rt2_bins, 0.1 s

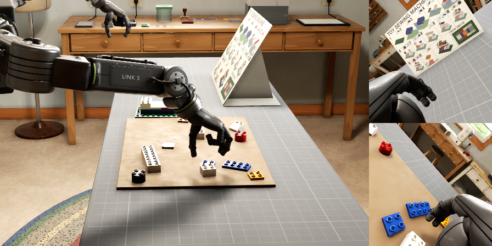R 521 -465 65, 0 0 -100, 100 -6 0, 54, tips 12 6 105, 20 72 106, 6 73 105, -8 34 56, -18 33 50. L 483 338 203, 0 0 -100, -100 1 0, 44, tips 13 -11 104, 20 -67 105, 5 -67 105, -9 -34 55, -18 -32 50. Base. Camera 75 -1644 565, 30 90 -32, 95 -31 0

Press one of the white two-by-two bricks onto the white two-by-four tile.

0 128 128 128 128 128 128 85 128 128 128 128 128 128 128 128 128 128 128 128 128 128 128 128 128 128 128 128 128 116 128 128 128 128 128 128 128 128 128 128 128 128 128 128 128 128 128 128
